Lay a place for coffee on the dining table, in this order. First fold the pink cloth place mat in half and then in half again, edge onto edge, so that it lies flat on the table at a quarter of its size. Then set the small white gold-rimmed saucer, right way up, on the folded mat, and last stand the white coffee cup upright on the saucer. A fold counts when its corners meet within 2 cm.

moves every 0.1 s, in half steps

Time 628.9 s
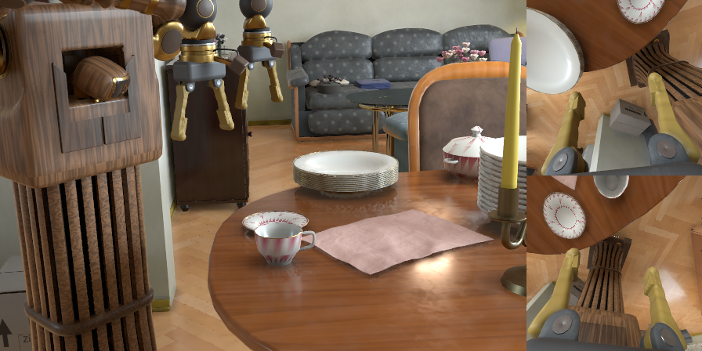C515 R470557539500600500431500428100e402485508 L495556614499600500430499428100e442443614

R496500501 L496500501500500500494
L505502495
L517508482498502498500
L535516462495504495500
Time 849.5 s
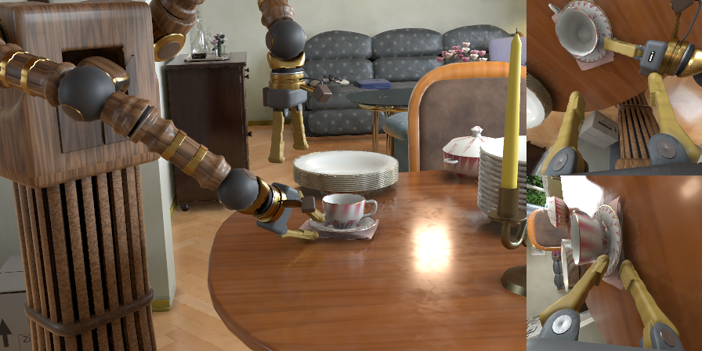C515 R521607551565553555460585466018e421533526 L509573557500600500456500410099e482464610

R480486480
R481488486
R484492493
hold
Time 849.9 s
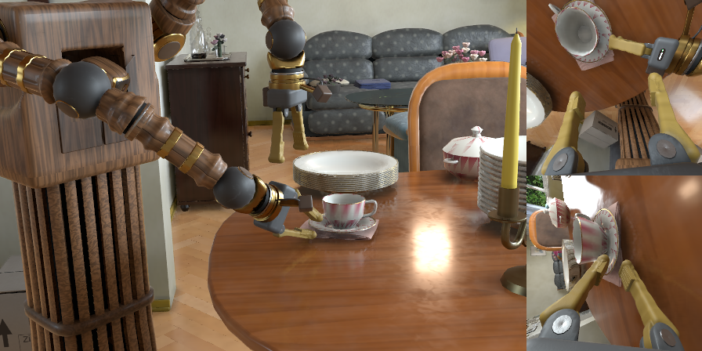C515 R520605548565553555460585466018e420531523 L509573557500600500456500410099e482464610

hold
hold
hold
R480486494500502500522
R470474484
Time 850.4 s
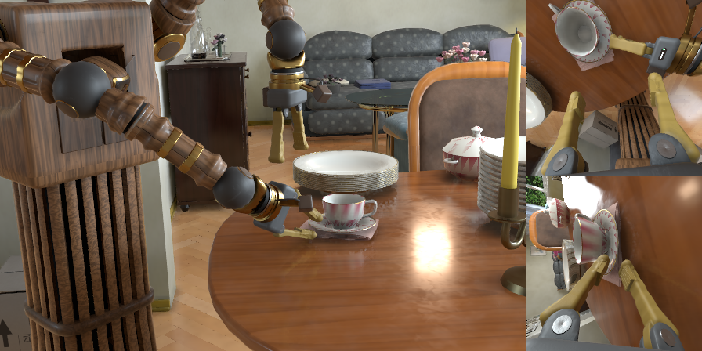C515 R519605547565553555460585466018e420531523 L509573557500600500456500410099e482464610

R456458472
R444448464
R434440464
R423436465
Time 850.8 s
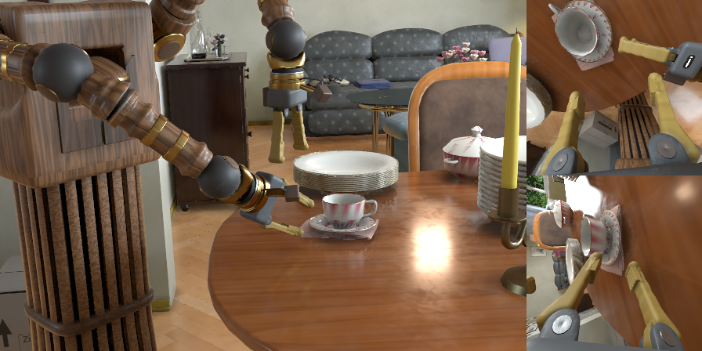C515 R514599543565553554459585466040e414521513 L509573557500600500456500410099e482464610

R406432468
R390428471
R376422474
R369420478
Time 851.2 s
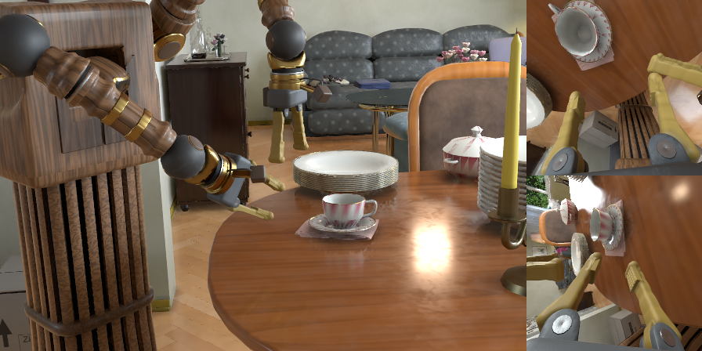C515 R498588537565553554459585466040e401509500 L509573557500600500456500410099e482464610

R367420478
R367422478
R373426479
R384432481
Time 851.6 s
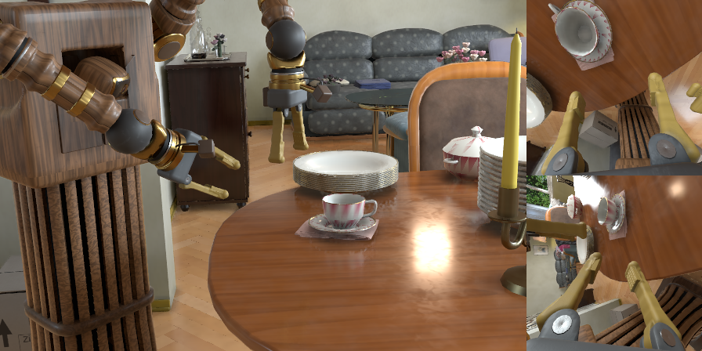C515 R478575533566553554460585466040e382498490 L509573557500600500456500410099e482464610

R405446485
R431460490
R458478494
R477490498
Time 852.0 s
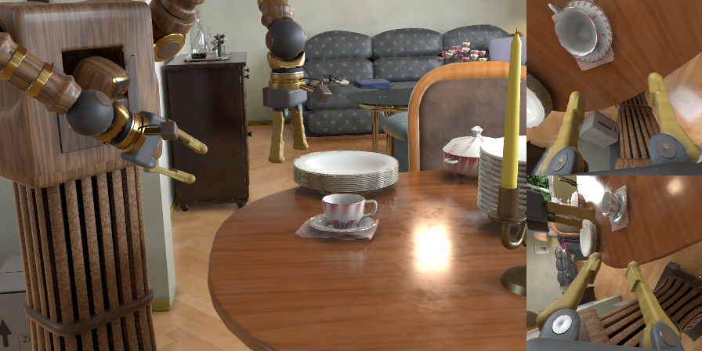C515 R466568530566553554460585466040e370491488 L509573557500600500456500410099e482464610

hold
hold
hold
hold
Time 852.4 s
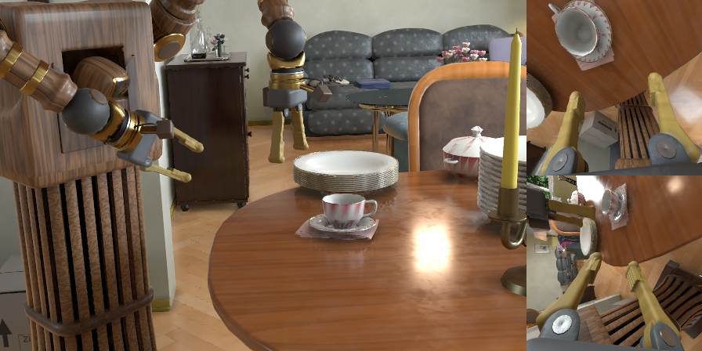C515 R465568530565553554459585466040e369490488 L509573557500600500456500410099e482464610

hold
hold
hold
hold
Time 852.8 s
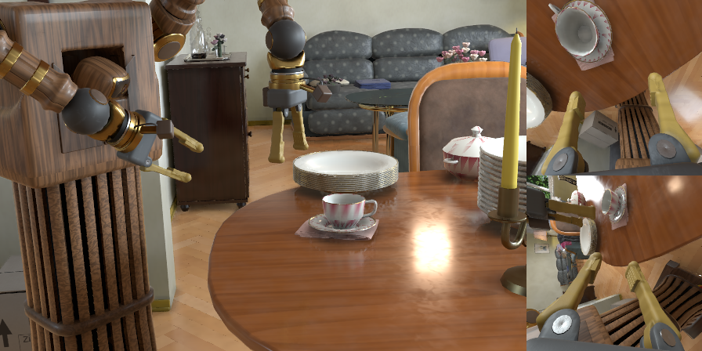C515 R465568530565553554459585466040e369490488 L509573557500600500456500410099e482464610

hold
hold
hold
hold
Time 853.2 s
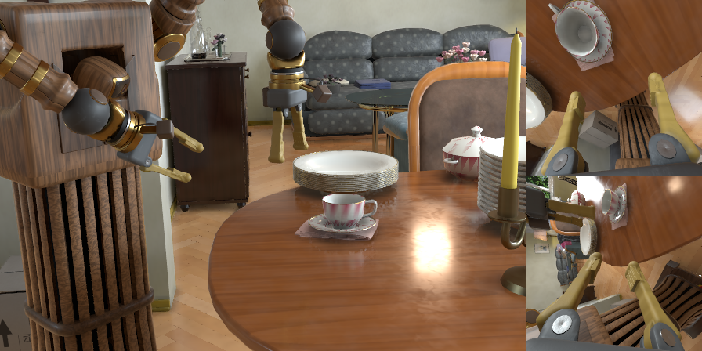C515 R465568530565553554459585466040e369490488 L509573557500600500456500410099e482464610

done
